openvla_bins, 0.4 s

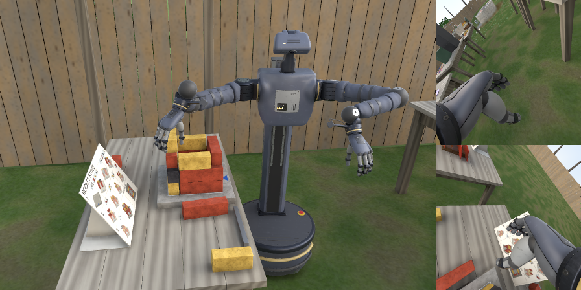R -172 1 1357, 0 91 42, -65 32 -69, 72, tips 15 3 124, 21 90 125, 4 90 125, -12 91 122, -28 92 108. L 562 95 1461, -1 91 42, -26 -41 87, 73, tips 15 -3 125, 21 -91 126, 4 -90 126, -13 -91 121, -28 -92 108. Base. Camera 951, 0 -90 -43

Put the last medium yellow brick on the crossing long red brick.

128 128 128 128 128 128 192 128 128 128 128 128 128 128 128 128 128 128 128 128 128 128 128 128 128 128 128 128 193 128 128 128 128 128 128 128 128 128 128 128 128 128 128 128 125 128 123
